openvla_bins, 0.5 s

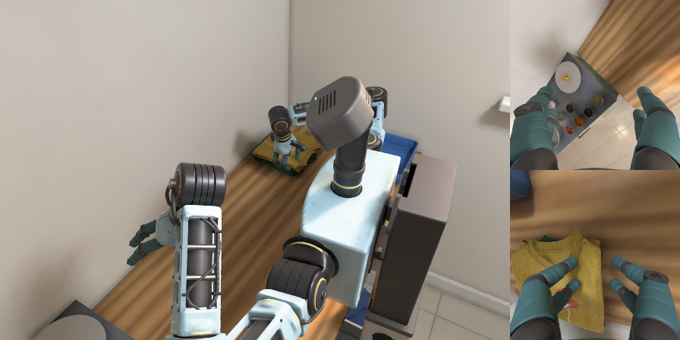R 125 -36 1473, 21 60 78, -56 72 -41, 44, tips 18 -30 131, 19 30 131, -19 30 131, -19 -30 131. L -161 158 745, -35 61 71, 93 15 33, 112, tips 19 66 131, 19 -66 131, -19 -66 131, -19 67 131. Base. Camera 987, -4 -77 -63

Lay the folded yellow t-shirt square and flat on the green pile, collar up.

127 120 121 128 128 128 139 128 122 128 128 135 128 128 135 128 128 121 128 128 128 128 128 128 128 255 128 128 128 128 128 128 128 128 128 128 128 128 128 128 128
